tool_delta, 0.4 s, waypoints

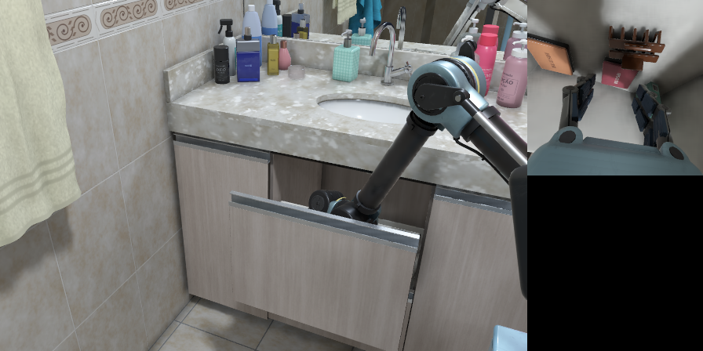R 40 923 1162, -53 84 15, -26 0 -96, 77. Camera 1368, 0 48 87, 100 0 0

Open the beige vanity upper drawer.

R513501521500500500499
